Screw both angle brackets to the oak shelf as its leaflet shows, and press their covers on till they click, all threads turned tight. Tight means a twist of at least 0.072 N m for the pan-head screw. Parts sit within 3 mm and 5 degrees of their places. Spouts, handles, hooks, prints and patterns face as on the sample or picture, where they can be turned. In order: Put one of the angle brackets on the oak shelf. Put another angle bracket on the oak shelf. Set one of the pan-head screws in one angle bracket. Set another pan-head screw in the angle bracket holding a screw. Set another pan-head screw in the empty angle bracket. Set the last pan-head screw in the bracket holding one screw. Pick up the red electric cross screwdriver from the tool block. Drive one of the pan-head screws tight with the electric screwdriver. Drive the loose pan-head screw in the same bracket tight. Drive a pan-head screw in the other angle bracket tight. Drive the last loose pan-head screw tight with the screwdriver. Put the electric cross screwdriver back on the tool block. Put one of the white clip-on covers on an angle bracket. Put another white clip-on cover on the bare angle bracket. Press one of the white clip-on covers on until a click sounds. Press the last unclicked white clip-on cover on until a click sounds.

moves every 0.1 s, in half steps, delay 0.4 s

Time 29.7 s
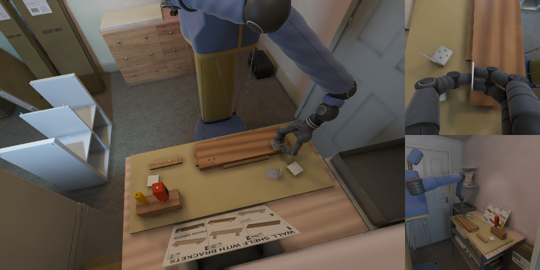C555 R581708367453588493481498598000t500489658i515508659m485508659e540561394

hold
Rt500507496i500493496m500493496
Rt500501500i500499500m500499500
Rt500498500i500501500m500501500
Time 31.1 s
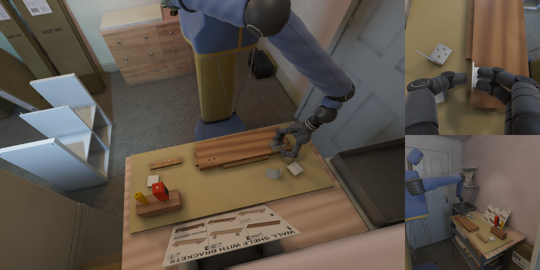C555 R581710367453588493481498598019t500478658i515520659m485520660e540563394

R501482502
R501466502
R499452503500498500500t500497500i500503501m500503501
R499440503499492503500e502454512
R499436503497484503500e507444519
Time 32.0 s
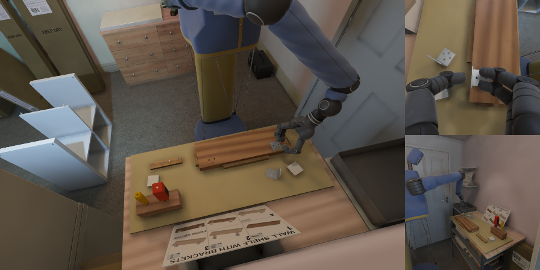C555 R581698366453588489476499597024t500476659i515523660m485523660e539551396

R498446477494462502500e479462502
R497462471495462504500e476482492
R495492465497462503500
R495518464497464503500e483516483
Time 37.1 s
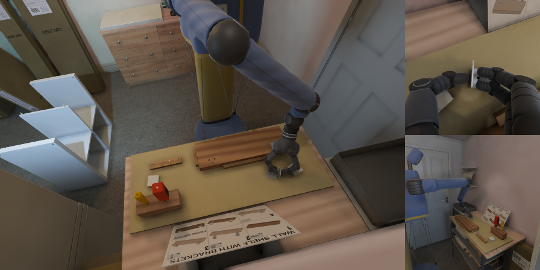C555 R576719338484580442404501528015t500481658i515518660m485518660e511576379

hold
Rt500505500i500495500m500495500
Rt500504500i500495500m500495500
Ri500495500m500495500
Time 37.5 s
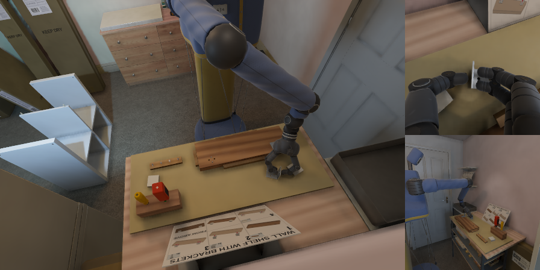C555 R576719338484580442404501528016t500480658i515518660m485518660e511577379

Rt500503500i500495500m500495500
Rt500504500i500495500m500495500
Rt500502498i500498498m500498498
Rt500508494i500493495m500493495
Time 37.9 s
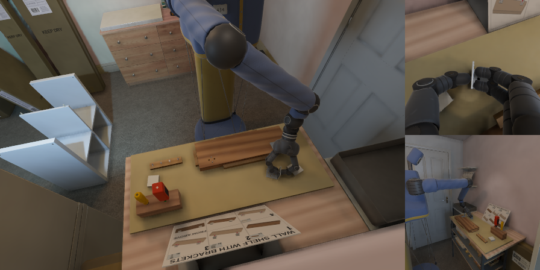C555 R576719338484580442404501528005t500486658i515513660m485513660e511577379

Rt500514489i500488491m500488491
Rt500515490i500488492m500487492
Rt500515491i500487493m500487493
hold
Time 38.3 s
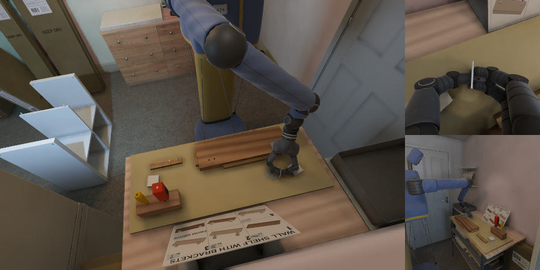C555 R576719338484580442404501528000t500487659i515509660m485509661e511577379

hold
R501490504
R501482502500502500500
R495468504500504500500
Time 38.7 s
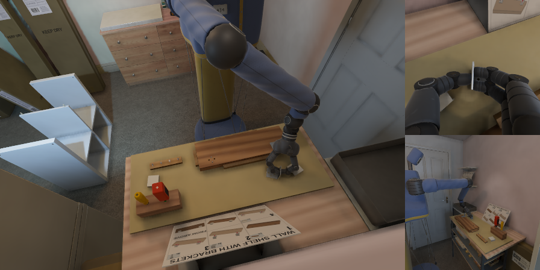C555 R576719338484580442404501528000t500489657i515508659m485508659e511577379

R486458508500510500500
R469450510498518501500
R453448512499524503500
R440456517501530502500e500456504
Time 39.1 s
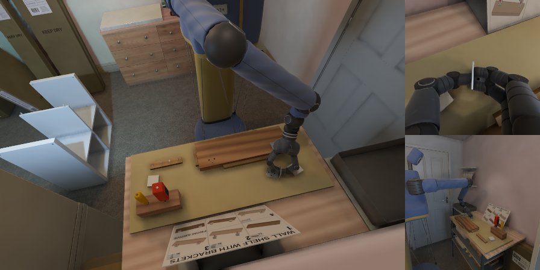C555 R576717338483580442404501529000t500489657i515508659m485508659e511576378

R431464520501536502500e518436514
R427468522501538504500e518444514
R424472521501538504500e498466505
R422476519501538504500e493466505
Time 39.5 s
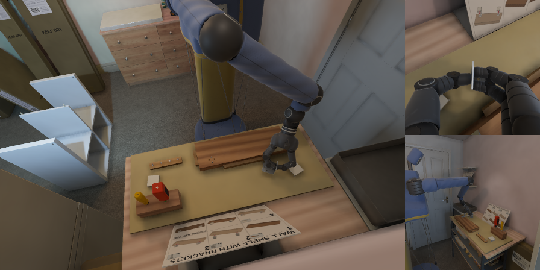C555 R566707340474580445410501544000t500489657i515508659m485508659e508567378

R419480518501538502500e491468504
R422482521501536502500e485474501
R421484522503536503500e485474501
R421486522503538503500e478480498
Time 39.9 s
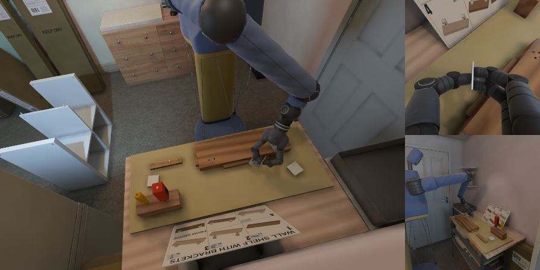C555 R552702344462580453423500563000t500489657i515508659m485508659e509558380

R421490522503538501500e478480498
R420496520501538502500e478484498
R423498517501536502500e467494493
R428504519503534501500e456510487
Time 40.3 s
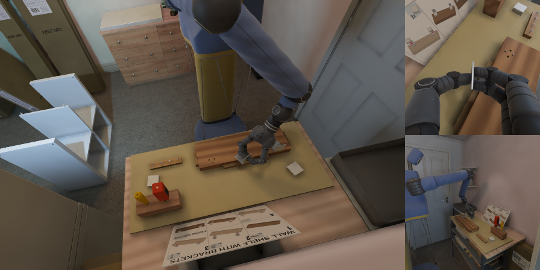C555 R534699348451580465441499581000t500489657i515508659m485508659e505551380

R436510516503530501500
R453514512503522501500
R469516510501516502500
R484514508
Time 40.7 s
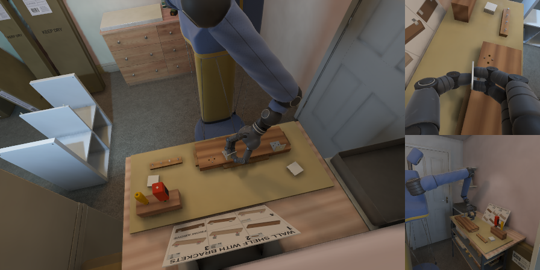C555 R515699353443580482468498595000t500489657i515508659m485508659e496547379

R493512505501504502500
R499506503500502500500
hold
hold
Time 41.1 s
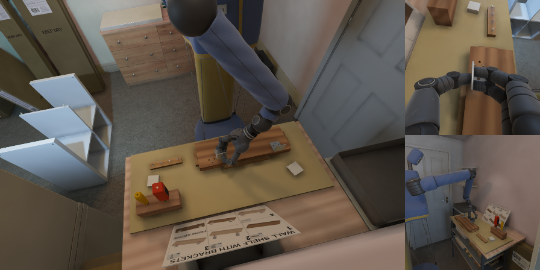C555 R508703355440580489479498598000t500489657i515508659m485508659e491550377

hold
hold
hold
hold
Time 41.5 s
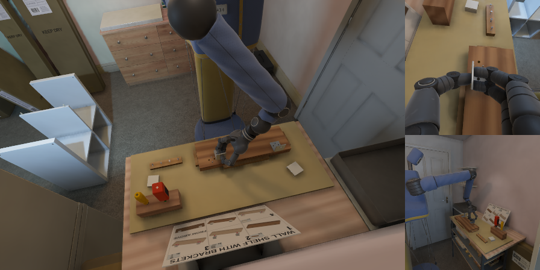C555 R507704355440580490480498598000t500489657i515508659m485508659e490551377

R498498501
R496498500
R488500496
R480500493
R474502489498502501500
R472502489
R475502490
